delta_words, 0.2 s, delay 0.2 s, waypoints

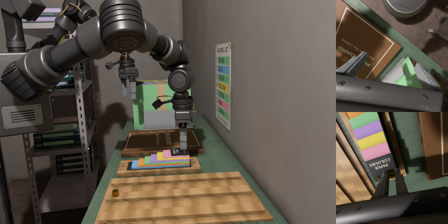R 39 280 835, 0 100 0, 5 0 100, 15. L -177 157 1172, 0 100 0, -45 0 89, 110. Base. Camera 349, -1 20 98, 100 4 0

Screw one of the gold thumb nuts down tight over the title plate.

R right 0 tipaway 0 open 7 L left 1 up 1 B500500500
